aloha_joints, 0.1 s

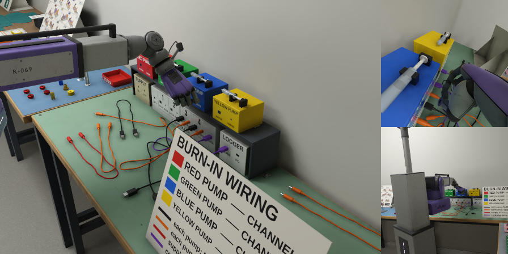R joints -28 85 123 -37 -74 110, 693 222 959, 28 18 -94, 38 -92 -6, 0, tips 18 41 103, 21 51 102, 7 32 70, -8 29 64, -17 31 57. Torso joints 704. Base. Camera 483 -861 1530, 16 84 -51, 98 -20 -1
[-0.490, 1.483, 0.123, -0.646, -1.293, 1.911, 0.00, 0.018, 0.041, 0.103, 0.021, 0.051, 0.102, 0.007, 0.032, 0.070, -0.008, 0.029, 0.064, -0.017, 0.031, 0.057, 0.704, 0.000, 0.000, 0.000]

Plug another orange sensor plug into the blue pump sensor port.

[-0.490, 1.483, 0.123, -0.646, -1.292, 1.912, 0.00, 0.019, 0.050, 0.098, 0.022, 0.044, 0.097, 0.007, 0.033, 0.071, -0.008, 0.030, 0.064, -0.016, 0.031, 0.057, 0.704, 0.000, 0.000, 0.000]
